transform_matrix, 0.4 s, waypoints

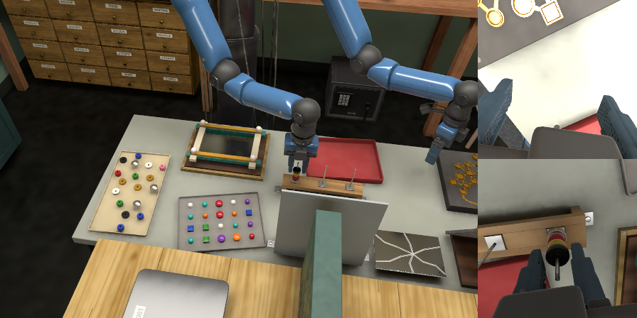R 520 84 114, 0 0 -100, -27 -96 0, 30. L 548 529 137, 0 0 -100, 57 -82 0, 94. Base. Camera 1338 -244 1078, -67 12 -73, 17 99 0
right matrix: 0.962 -0.273 0.000 0.520 -0.273 -0.962 -0.002 0.084 0.000 0.002 -1.000 0.114; gripper: 0.030
left matrix: 0.819 0.574 0.003 0.548 0.574 -0.819 -0.003 0.529 0.001 0.005 -1.000 0.137; gripper: 0.094
base: 0.000 0.000 0.000

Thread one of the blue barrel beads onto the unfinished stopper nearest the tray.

right matrix: 0.961 -0.276 -0.003 0.524 -0.276 -0.961 -0.002 0.082 -0.002 0.003 -1.000 0.117
left matrix: 0.819 0.574 0.003 0.548 0.574 -0.819 -0.003 0.530 0.001 0.004 -1.000 0.137
